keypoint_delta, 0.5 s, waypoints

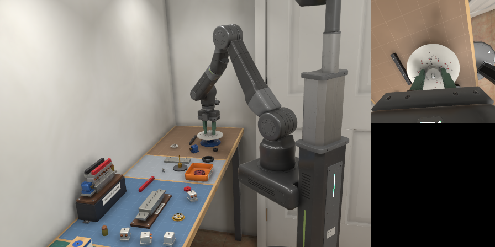R 84 623 1749, 0 100 0, 85 0 -52, 41. Camera 688, -2 31 95, 100 7 0

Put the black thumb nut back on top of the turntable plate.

R500472501
